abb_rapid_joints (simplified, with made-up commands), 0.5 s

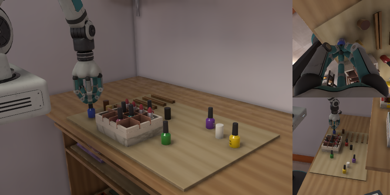R joints -34 28 123 0 30 112, 418 245 943, 0 0 -100, 21 -98 0, 10, tips 0 -13 146, 12 -4 145, 8 10 146, -8 11 146, -13 -4 146. Torso joints 766. Base. Camera -30 -738 1270, 56 78 -30, 80 -59 -5
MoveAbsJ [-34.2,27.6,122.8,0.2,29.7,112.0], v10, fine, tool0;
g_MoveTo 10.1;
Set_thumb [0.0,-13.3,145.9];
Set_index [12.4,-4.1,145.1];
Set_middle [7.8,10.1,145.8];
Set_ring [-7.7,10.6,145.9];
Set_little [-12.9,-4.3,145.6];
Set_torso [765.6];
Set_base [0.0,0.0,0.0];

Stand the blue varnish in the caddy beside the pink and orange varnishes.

MoveAbsJ [-25.5,15.3,130.4,0.2,34.4,103.3], v200, fine, tool0;
g_MoveTo 0.0;
Set_thumb [0.0,-4.6,140.8];
Set_index [2.1,-0.4,138.4];
Set_middle [-0.1,0.1,138.0];
Set_ring [-0.3,0.0,138.0];
Set_little [-1.3,-0.5,138.6];
Set_base [-0.2,-0.2,0.0];
